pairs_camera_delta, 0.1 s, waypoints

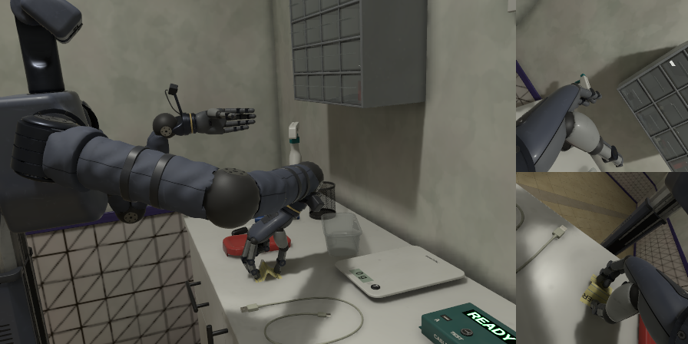R 23 217 968, 7 97 24, -97 12 -21, 31, tips 16 27 124, 24 75 125, 7 72 125, -10 41 60, -21 40 55. L -46 -166 1250, 90 1 -43, -42 20 -88, 96, tips 15 12 123, 21 -106 124, 4 -106 125, -13 -107 122, -28 -104 102. Camera 1300, -7 -97 -23

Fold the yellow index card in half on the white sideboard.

R: position x=+4 y=+7 z=+1 rotation rx=+0.4 ry=+0.3 rz=-0.2 grip=+1 thumb thumb_x=+0 thumb_y=-3 thumb_z=+1 index index_x=+0 index_y=-4 index_z=+0 middle middle_x=+0 middle_y=+0 middle_z=+0 ring ring_x=+0 ring_y=-1 ring_z=+2 little little_x=+1 little_y=+0 little_z=+0 | L: position x=+2 y=+1 z=+0 rotation rx=+0.0 ry=+0.0 rz=+0.1
